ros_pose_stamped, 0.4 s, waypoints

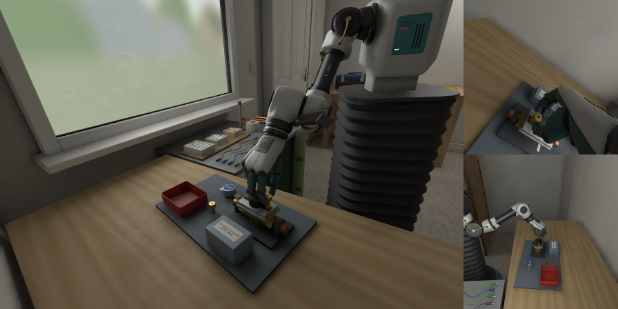R 538 -391 115, 0 1 -100, 87 -48 -1, 20, tips 15 29 124, 24 64 126, 6 64 125, -10 41 60, -22 40 54. Base. Camera 962 -325 412, -87 -30 -40, -29 95 -8
pose: {position: {x: 0.5378, y: -0.3909, z: 0.1151}, orientation: {x: -0.861, y: -0.508, z: -0.004, w: 0.005}}
gripper: {position: 0.0201}
thumb: {thumb_x: 0.0148, thumb_y: 0.0292, thumb_z: 0.1243}
index: {index_x: 0.0238, index_y: 0.0645, index_z: 0.1256}
middle: {middle_x: 0.0057, middle_y: 0.0641, middle_z: 0.1248}
ring: {ring_x: -0.0097, ring_y: 0.0412, ring_z: 0.0598}
little: {little_x: -0.0219, little_y: 0.0403, little_z: 0.0544}
base: {forward: 0.0000, left: 0.0000, turn_left: 0.000}

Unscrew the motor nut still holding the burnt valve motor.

pose: {position: {x: 0.5393, y: -0.3888, z: 0.1140}, orientation: {x: -0.997, y: -0.078, z: 0.000, w: 0.002}}
gripper: {position: 0.0206}
thumb: {thumb_x: 0.0149, thumb_y: 0.0297, thumb_z: 0.1244}
index: {index_x: 0.0238, index_y: 0.0646, index_z: 0.1256}
middle: {middle_x: 0.0057, middle_y: 0.0647, middle_z: 0.1249}
ring: {ring_x: -0.0097, ring_y: 0.0407, ring_z: 0.0640}
little: {little_x: -0.0219, little_y: 0.0403, little_z: 0.0574}
base: {forward: 0.0000, left: -0.0001, turn_left: 0.000}
